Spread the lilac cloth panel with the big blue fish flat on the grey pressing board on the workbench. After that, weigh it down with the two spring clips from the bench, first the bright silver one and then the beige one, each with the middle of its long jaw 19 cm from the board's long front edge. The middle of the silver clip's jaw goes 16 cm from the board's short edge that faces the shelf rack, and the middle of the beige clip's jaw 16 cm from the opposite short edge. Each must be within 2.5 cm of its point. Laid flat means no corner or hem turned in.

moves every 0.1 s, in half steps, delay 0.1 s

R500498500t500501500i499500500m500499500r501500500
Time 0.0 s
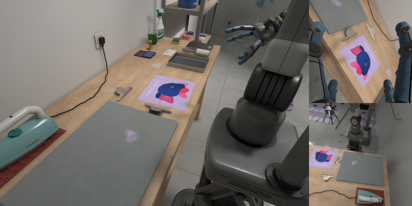C537 R576559418418557506502493600126t500427623i572500623m500572623r428500623e588495366

R488506505496498501500t500512500i488500500m500488500r512500500
R471518514487496502500
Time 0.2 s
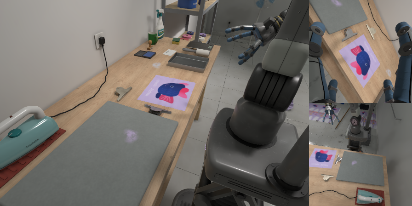C537 R575560419418557505502494600125t500431624i569500624m500569624r431500624e588495367

R449534524477494501500t500511499i490500499m500490499r510500499
R429548535469492499500t500507499i490500499m500490499r510500499
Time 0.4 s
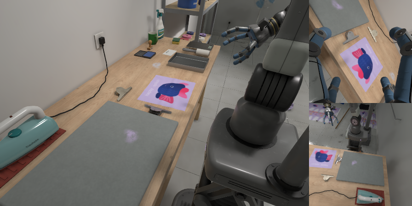C537 R570564421418557498499503600108t500439623i561500624m500561624r439500624e589496371

R416556541468492494500t500506500i489500500m500489500r511500500
R409558543469494491500t500505500i488500500m500488500r512500500
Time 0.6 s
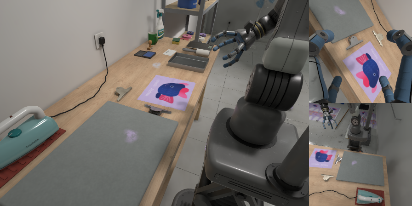C537 R558572426420558485495519598096t500444623i553500623m500553623r447500623e588499379

R405560542472498489500t500505500i488500500m500488500r512500500
R405562542474500488500t500506500i488500500m500488500r512500500
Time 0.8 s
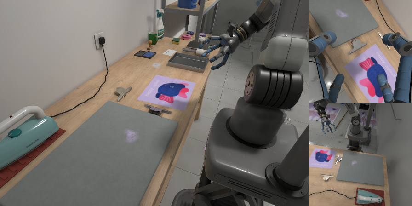C537 R548579431422559478495530595086t500447623i546500623m500546623r454500623e585503387

R405562542478502485500t500508500i488500500m500488500r512500500
R408560541482506484500t500509500i488500500m500488500r512500500
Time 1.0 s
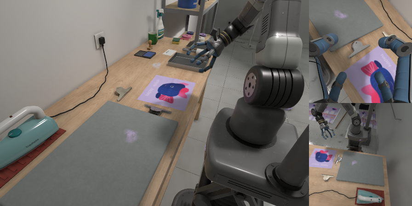C537 R540584434425561474497536593077t500450623i541500623m500541623r459500623e580508395

R408560541486510485500t500509500i490500500m500490500r510500500
R408560541488512486500t500510500i495500500m500495500r505500500
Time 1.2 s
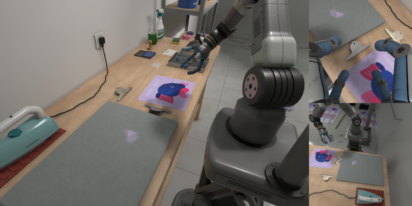C537 R529591438428564472502542591065t500456623i535500623m500535623r465500623e574513401

R408560541490514486500t500512500i496500500m500496500r504500500
R408560541491516487500t500503500i494500499m500494499r506500499
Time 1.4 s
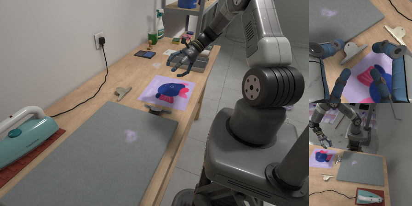C537 R516600444431567472510547588054t500465623i532500623m500532623r468500623e568519405

R408560541493520489500t500512497i480500493m500480493r520500493
R410560541494522492500t500505499i493500498m500493498r507500498
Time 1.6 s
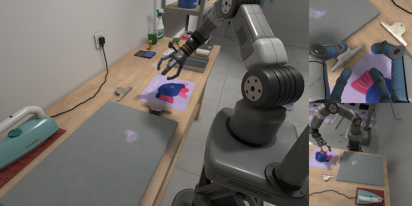C537 R508605447432569474516549586047t500466623i526500622m500526622r474500622e562526409

R420564536496520492500t500515496i485500494m500485494r515500494
R437574529497518495500t500499501i511500503m500511503r489500503
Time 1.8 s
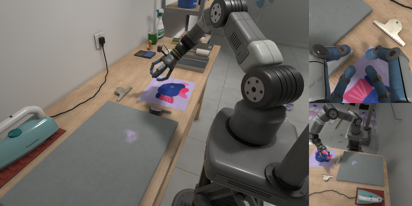C537 R497615452433570478525550583030t500475621i518500619m500518619r482500619e557533411

R460576521499514497500
R484570510i513500504m500513504r487500504
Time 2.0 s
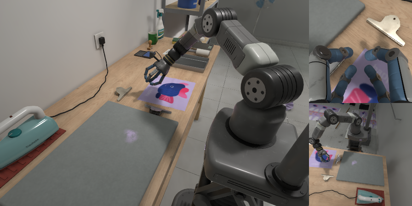C537 R493623454432571480529551581043t500471622i527500622m500527622r473500622e553541413

R499558504t500497501
R502542501
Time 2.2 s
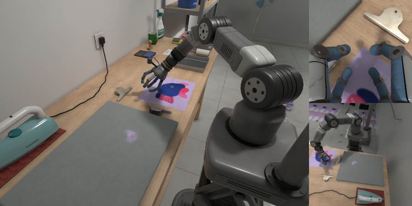C537 R493630454432571480529551581048t500470623i530500623m500530623r470500623e552547415

R503524499
R503508499
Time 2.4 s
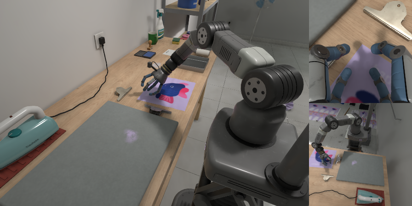C537 R493632454432571481529550581048t500469623i531500623m500531623r469500623e552549415

hold
hold
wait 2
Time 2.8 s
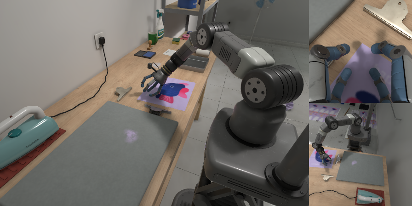C537 R493632454432571481529550581048t500469623i531500623m500531623r469500623e552549415

hold
R503494497
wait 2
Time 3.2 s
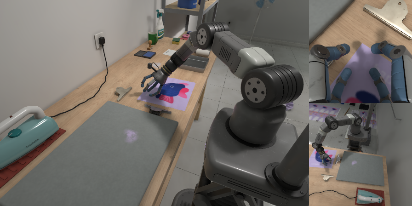C537 R493631454432571481529550581048t500469623i531500623m500531623r469500623e552549415

hold
R502498501
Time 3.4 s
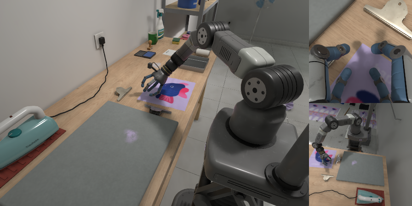C537 R493631454432571481530550581048t500469623i531500623m500531623r469500623e552549415

R504502501
R506506502
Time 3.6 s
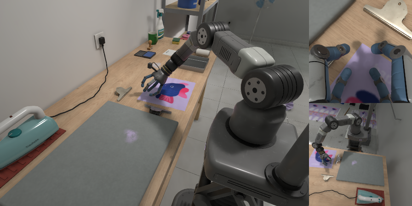C537 R494632454432571481529550581048t500469623i531500623m500531623r469500623e552549415

R505508504501500503500
R505508504
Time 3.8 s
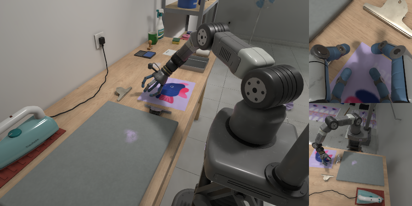C537 R494633455432570481529550581048t500469623i531500623m500531623r469500623e553551416

R505506504
R504506501
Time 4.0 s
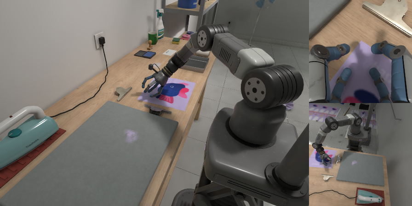C537 R494634455431570481529550582048t500469623i531500623m500531623r469500623e553552416

R503508499
R503510499
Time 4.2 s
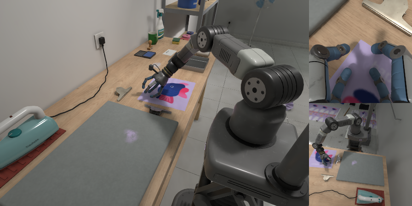C537 R494635455431570481529550582048t500469623i531500623m500531623r469500623e553553416

R503510499
R503508499
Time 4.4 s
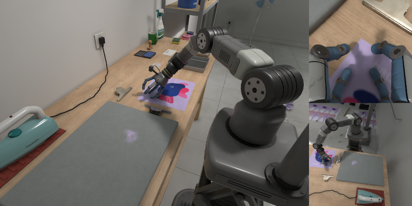C537 R494637455431570481529550582048t500469623i531500623m500531623r469500623e553554416

R503508499
R503508499
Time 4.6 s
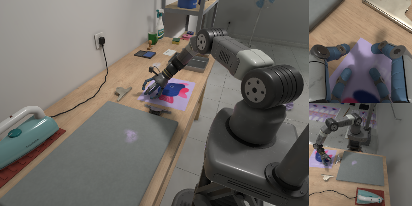C537 R495638455431570481529550582048t500469623i531500623m500531623r469500623e553555416

R501508498
R500508500
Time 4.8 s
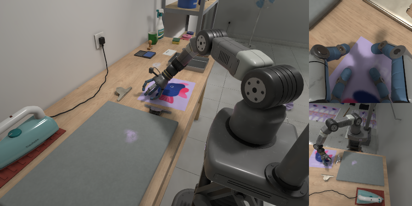C537 R494639455431570481529550582048t500469623i531500623m500531623r469500623e553556416

R503508499
R503498499
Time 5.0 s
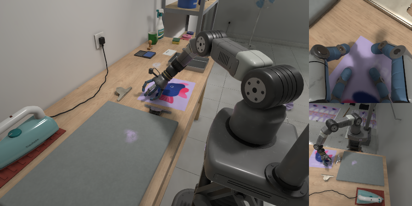C537 R494639455431570481529550582047t500469623i531500623m500530623r471500622e553557416

hold
hold
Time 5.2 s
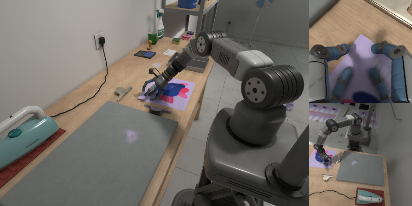C537 R494639455431570481529550582048t500469623i531500623m500530623r470500623e553556416

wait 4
R501506498
R501512498m500502501r498500501
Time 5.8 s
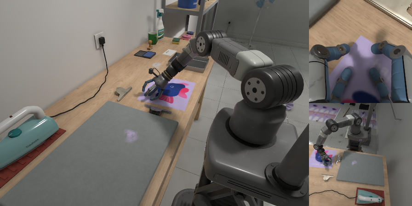C537 R494639455431570481529550582048t500469623i531500623m500530623r470500623e553557416

R501512496
hold
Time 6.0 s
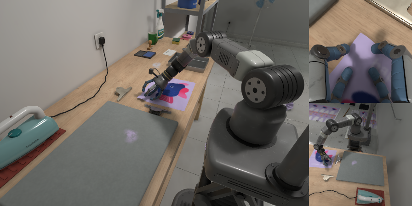C537 R495640455431570482529550582045t500469623i531500623m500527622r473500622e553557416

Rm500506502r494500502
Rm500507502r493500502
Rt500489500i511500500m500493501r507500501
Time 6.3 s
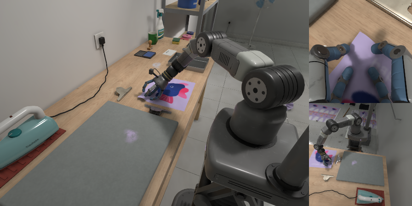C537 R495640455431570482529550582045t500469623i531500623m500527622r473500622e553557416

Rt500483500i514500500
Ri514500500m500493501r507500501
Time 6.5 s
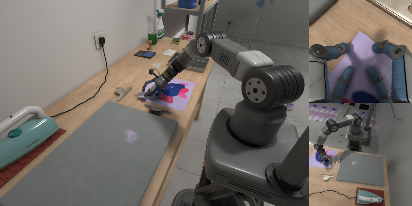C537 R495641455431570481529550582050t500457623i540500623m500521622r480500622e553557416

Ri510500500m500493501r507500501
R501502498m500493501r507500501
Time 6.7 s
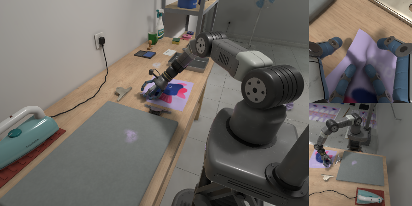C537 R495641455431570481529550582051t500453623i546500623m500517623r483500623e553558416

Rm500493500r507500500
Rm500493500r507500500
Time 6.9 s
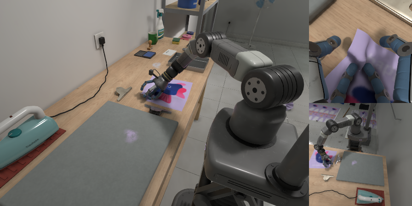C537 R495641455431570481529550582048t500453623i547500623m500514623r487500623e553558417

Rm500493500r507500500
Rm500494500r506500500
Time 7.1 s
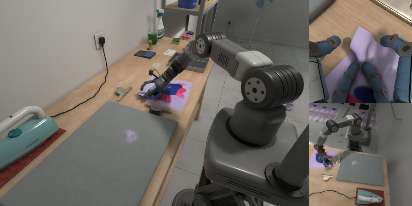C537 R495641455431570481529550582045t500452623i547500623m500511624r489500624e553558417

hold
Rm500496499
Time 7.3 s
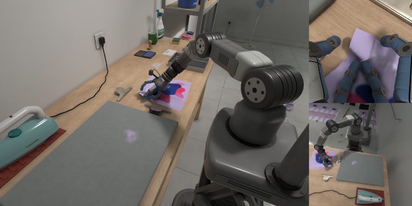C537 R495641455431570481529550582044t500452623i547500623m500510624r491500624e553558417

hold
hold
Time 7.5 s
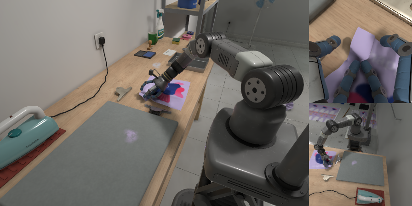C537 R495641455431570481529550582044t500452623i547500623m500509624r491500624e553558417

R499482496
R498466493
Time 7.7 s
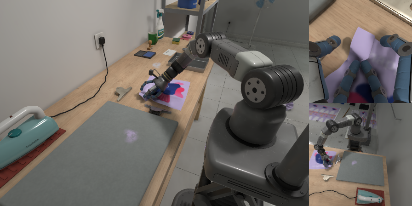C537 R494639455431570481529550582043t500452623i547500623m500509624r491500624e553556416

R499454489
R497448489
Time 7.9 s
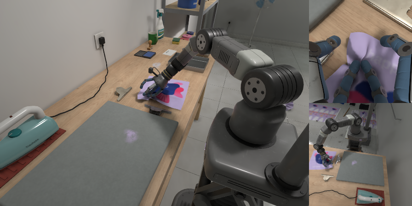C537 R494635454431570481529550582043t500452623i547500623m500509624r491500624e553552416

R497452489499500502500
R499462491
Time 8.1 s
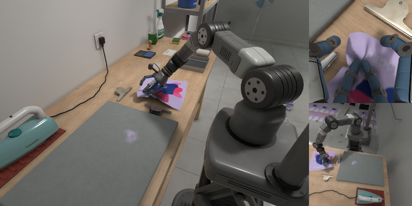C537 R494630453431570482529550582043t500452623i547500623m500509624r491500624e553547415

R500476494
hold
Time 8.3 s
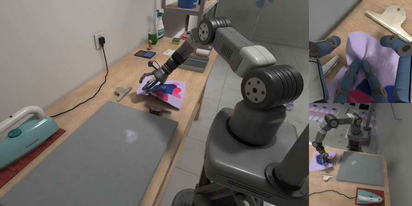C537 R493627452431570481529550581043t500452623i547500623m500509624r491500624e553544414

hold
R502498501
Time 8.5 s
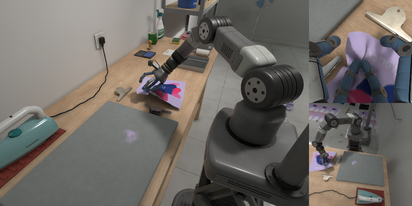C537 R493627452431570481529550581043t500452623i547500623m500509624r491500624e553544414

hold
hold
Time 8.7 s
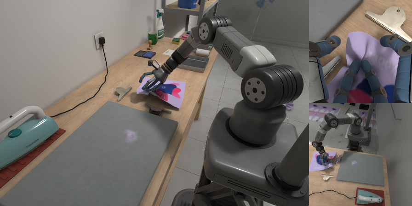C537 R493627452431570481529550581043t500452623i547500623m500509624r491500624e553544414

hold
R508498469500496500500
